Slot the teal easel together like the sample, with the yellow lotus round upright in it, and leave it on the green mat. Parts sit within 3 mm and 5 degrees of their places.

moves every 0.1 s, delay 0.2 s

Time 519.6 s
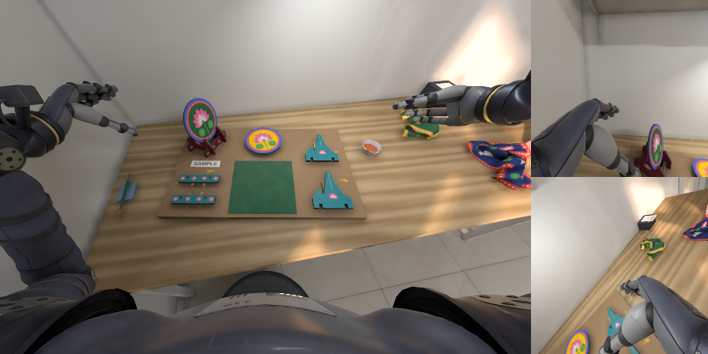C555 R582558343431549553571532563096t515488623i521606624m504606625r487607622l472604602e635571246 L416560338542565563551541424096t515512623i521394624m504394625r487393622l472396602e394610253

hold
R500497500 L500497500
R500490500e500491500 L500490500e500491500
R500482500e500483500 L500482500e501482499
R500476500e500476500 L500476499e500477500
R500474499e501474500 L500474499e498475503
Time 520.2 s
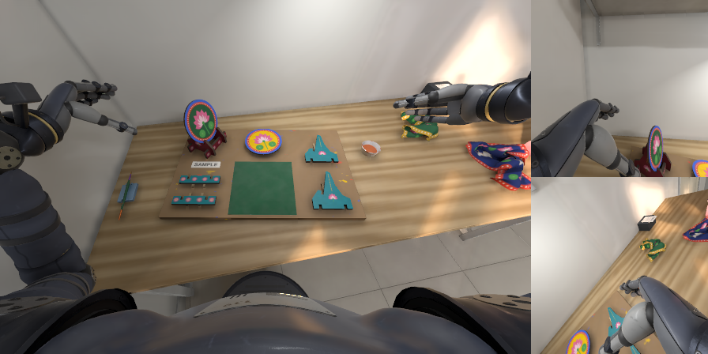C555 R582558343431549553571532563096t515488623i521606624m504606625r487607622l472604602e636572246 L416560338542565563551541424096t515512623i521394624m504394625r487393622l472396602e393611254

R500475500e501475500 L500475500e497476503
R500479500e500479500 L500479500e499479501
R500484500e499483499 L500484500e502483497
R500490500e498490499 L500490500e504489494
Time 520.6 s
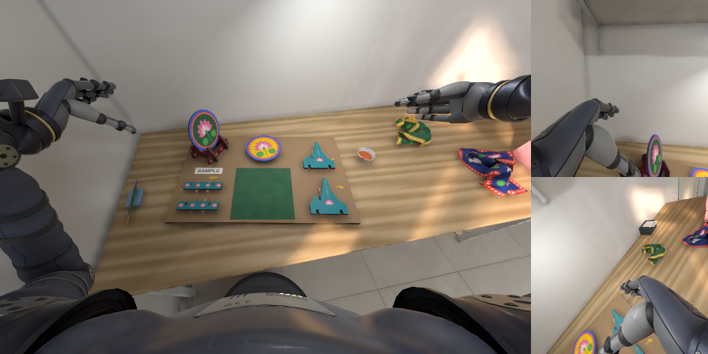C555 R582557344431549553571532563096t515488623i521606624m504606625r487607622l472604602e636571247 L416558338542565563551541424096t515512623i521394624m504394625r487393622l472396602e393610255

hold
R500500500
hold
hold
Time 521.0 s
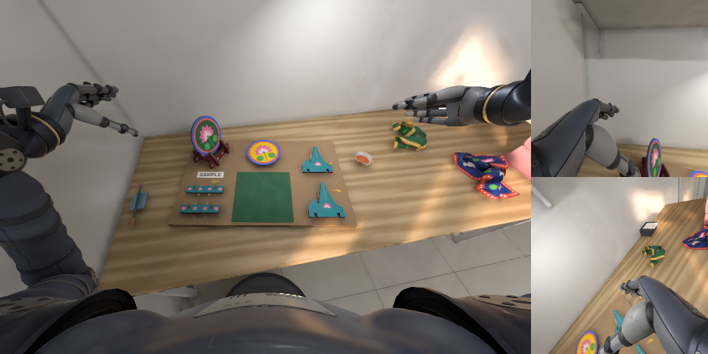C555 R582559344431549553571532563096t515488623i521606624m504606625r487607622l472604602e635572247 L416561338542565563551541424096t515512623i521394624m504394625r487393622l472396602e394610253

hold
Lm500502500
Li498500500m500519499r500511501l500502501
R500500500 Li496500500m500544485r500542494l502524507
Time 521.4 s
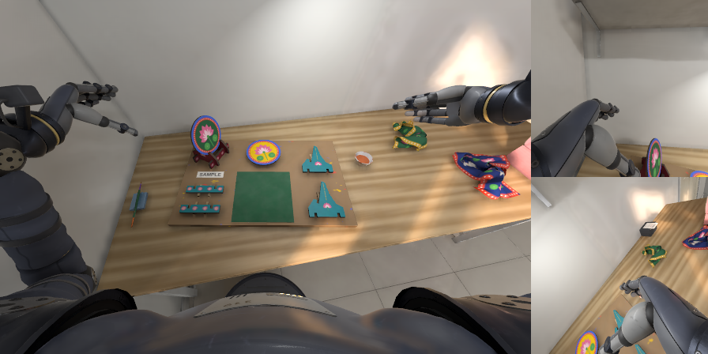C555 R582558343431549553571532563096t515488623i521606624m504606625r487607622l472604602e635572247 L416560338542565563551541424096t515512623i521394624m504394625r487393622l472396602e394610253

Li495500500m502555462r502563467l506554496
Lm502541456r503551448l507561468
Li498500500m502518469l505539455
Ll501511465
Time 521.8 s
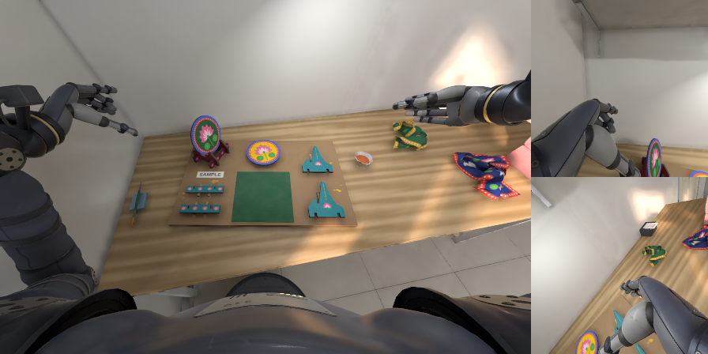C555 R582558343431549553571532563096t515488623i521606624m504606625r487607622l472604602e635572246 L416560338542565563551541424076t515512623i517395624m505447599r488449603l476437606e394610253

Lm500501494l500499484
Lm500500495r500500495l500499494
Ll501500497
Ri501500500r500489501l500498501
